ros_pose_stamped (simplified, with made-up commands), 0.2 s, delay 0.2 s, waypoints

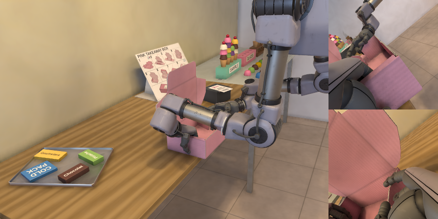R 352 -112 850, -1 98 -21, 100 -1 -9, 17, tips 24 44 94, 27 112 121, 5 40 64, -11 38 58, -27 36 54. L 356 112 804, -1 -18 -98, 8 98 -18, 13, tips 14 -36 122, 22 -64 124, 5 -63 124, -12 -63 121, -31 -63 110. Base. Camera -138 1013 1387, 52 -77 -37, -84 -53 -6
right_pose: {position: {x: 0.3521, y: -0.1120, z: 0.8503}, orientation: {x: -0.574, y: -0.525, z: -0.421, w: 0.466}}
right_gripper: {position: 0.0171}
right_thumb: {thumb_x: 0.0237, thumb_y: 0.0441, thumb_z: 0.0943}
right_index: {index_x: 0.0266, index_y: 0.1120, index_z: 0.1206}
right_middle: {middle_x: 0.0050, middle_y: 0.0405, middle_z: 0.0642}
right_ring: {ring_x: -0.0113, ring_y: 0.0377, ring_z: 0.0583}
right_little: {little_x: -0.0268, little_y: 0.0360, little_z: 0.0540}
left_pose: {position: {x: 0.3563, y: 0.1115, z: 0.8036}, orientation: {x: -0.041, y: -0.995, z: 0.093, w: 0.002}}
left_gripper: {position: 0.0128}
left_thumb: {thumb_x: 0.0136, thumb_y: -0.0357, thumb_z: 0.1216}
left_index: {index_x: 0.0220, index_y: -0.0638, index_z: 0.1242}
left_middle: {middle_x: 0.0050, middle_y: -0.0633, middle_z: 0.1240}
left_ring: {ring_x: -0.0122, ring_y: -0.0627, ring_z: 0.1215}
left_little: {little_x: -0.0314, little_y: -0.0630, little_z: 0.1095}
base: {forward: 0.0000, left: 0.0000, turn_left: 0.000}

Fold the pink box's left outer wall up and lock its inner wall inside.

right_pose: {position: {x: 0.3501, y: -0.1134, z: 0.8461}, orientation: {x: -0.579, y: -0.519, z: -0.414, w: 0.473}}
right_gripper: {position: 0.0169}
right_thumb: {thumb_x: 0.0238, thumb_y: 0.0440, thumb_z: 0.0944}
right_index: {index_x: 0.0268, index_y: 0.1122, index_z: 0.1205}
right_middle: {middle_x: 0.0050, middle_y: 0.0405, middle_z: 0.0643}
right_ring: {ring_x: -0.0109, ring_y: 0.0377, ring_z: 0.0582}
right_little: {little_x: -0.0273, little_y: 0.0359, little_z: 0.0540}
left_pose: {position: {x: 0.3542, y: 0.1061, z: 0.8017}, orientation: {x: -0.040, y: -0.996, z: 0.080, w: 0.003}}
left_gripper: {position: 0.0118}
left_thumb: {thumb_x: 0.0136, thumb_y: -0.0362, thumb_z: 0.1217}
left_index: {index_x: 0.0217, index_y: -0.0627, index_z: 0.1240}
left_middle: {middle_x: 0.0050, middle_y: -0.0631, middle_z: 0.1239}
left_ring: {ring_x: -0.0119, ring_y: -0.0629, ring_z: 0.1214}
left_little: {little_x: -0.0318, little_y: -0.0632, little_z: 0.1095}
base: {forward: 0.0000, left: 0.0003, turn_left: 0.000}
